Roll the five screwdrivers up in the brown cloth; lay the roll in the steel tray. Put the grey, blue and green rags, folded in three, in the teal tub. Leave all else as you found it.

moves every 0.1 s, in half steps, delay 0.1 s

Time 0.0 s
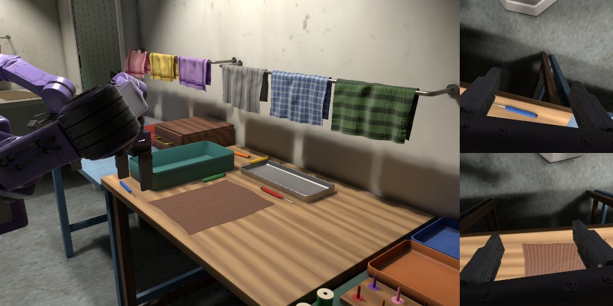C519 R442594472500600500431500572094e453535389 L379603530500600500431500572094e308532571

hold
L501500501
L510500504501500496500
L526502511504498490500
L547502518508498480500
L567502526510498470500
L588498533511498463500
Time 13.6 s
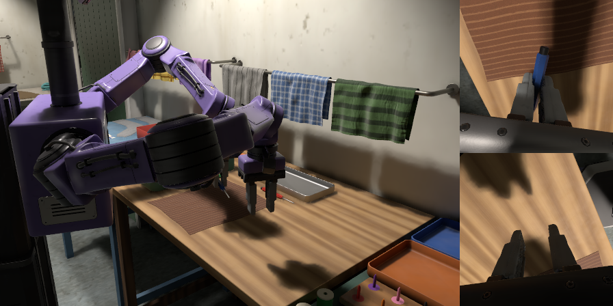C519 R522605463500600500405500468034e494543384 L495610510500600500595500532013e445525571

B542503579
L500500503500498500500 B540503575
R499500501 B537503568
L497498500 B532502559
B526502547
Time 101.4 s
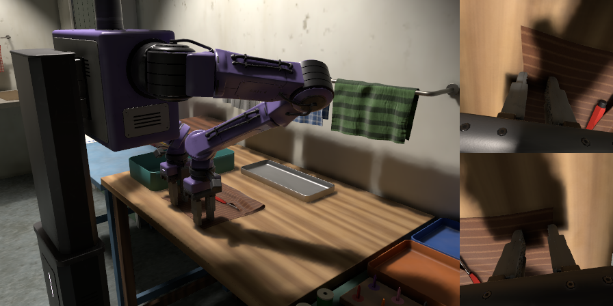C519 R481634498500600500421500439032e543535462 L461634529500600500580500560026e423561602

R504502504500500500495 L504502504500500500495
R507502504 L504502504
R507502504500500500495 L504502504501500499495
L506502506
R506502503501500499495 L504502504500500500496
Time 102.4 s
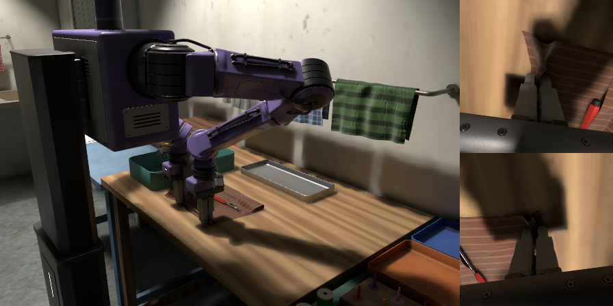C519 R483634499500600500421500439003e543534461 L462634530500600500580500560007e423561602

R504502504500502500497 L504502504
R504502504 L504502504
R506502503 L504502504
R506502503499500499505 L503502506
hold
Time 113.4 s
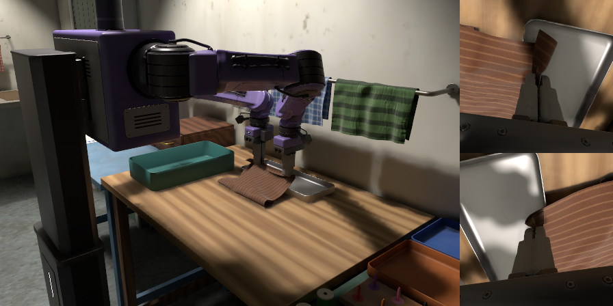C519 R547620548500600500420500439003e540529472 L525620579500600500580500560007e444550594

hold
hold
R491512494 L493512493
R484522487 L484522487
R480526486 L480526486
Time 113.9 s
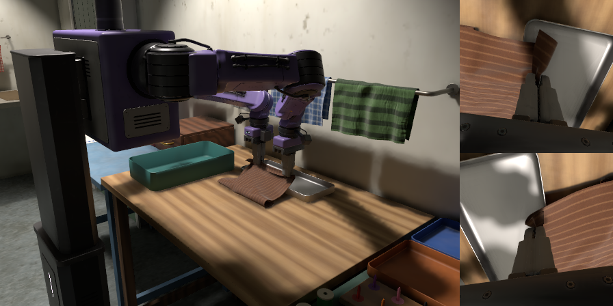C519 R546621548500600500420500440003e540529472 L525621578500600500580500560007e444551594

R484522487 L483522489
R489516492 L490516493
R494512494500500500514 L494512494500500500510
R500504500 L500504500
R504500504500500500504 L504498504500500500504
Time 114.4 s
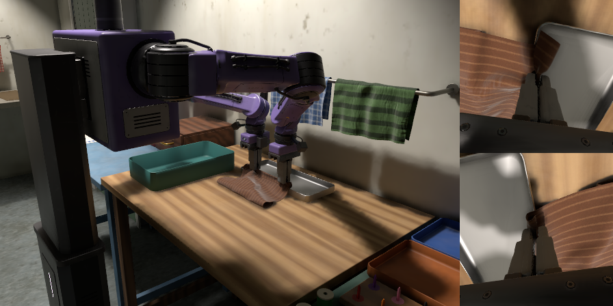C519 R543625545500600500420500439017e541531471 L522626576500600500580500560016e442552594

R507492507 L509492506
R507486507500500500503 L509486506500500500504
R510478507 L509478506e504496499
R506472506500500500512 L506470506
R487464504 L489458506
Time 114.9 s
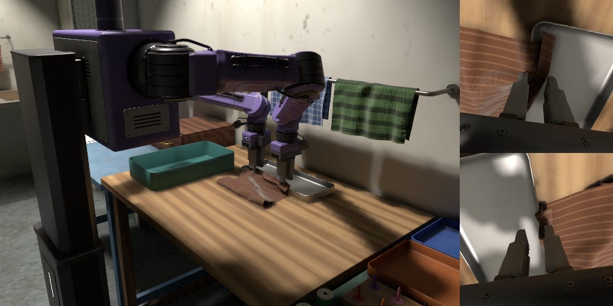C519 R545624546500600500420500440024e540530472 L523624577500600500580500560024e443552594

R466460503500500500512 L468450507500500500504
R450464499e504476493 L449446506
R446470498500500500508e503482494 L442450505
R443482495 L441460500e452486537
R443492495500500500507 L441472498e454490533
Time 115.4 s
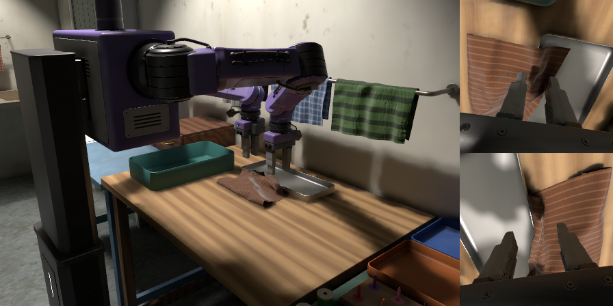C519 R538616547500600500420500439056e541525471 L517613578501600500580499561028e436547601

R442500493 L439484493e451496530
R442502493500500500507 L436486493500500503503e449492529
R439506491 L432490492e449492526
R438510489500500500507 L429492489e448494524
R438516486 L429494486
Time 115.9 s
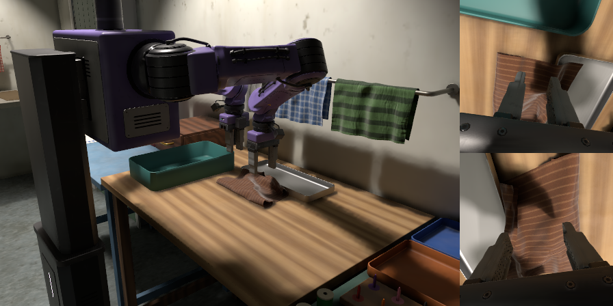C519 R525615545501600500420500440070e541523472 L503608577500600500580500561031e425545608

R441520486 L426496484
R459516490 L425496482
L426498481500500500500e444496515
L449500486
hold
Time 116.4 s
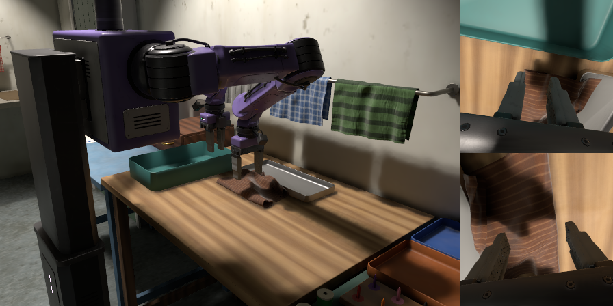C519 R514619543501600500420501440077e540523474 L486607574500600501580499560031e413543613

R500500500 L494500497
hold
hold
R500514506500500500507
R500528514500500500514
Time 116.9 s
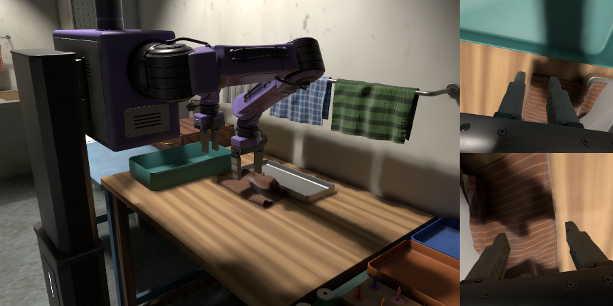C519 R514619543501600500420500440077e540523474 L483607573500600500580500561031e410543614

R502538516
R499536513
R499532507
R497526503
R499522501
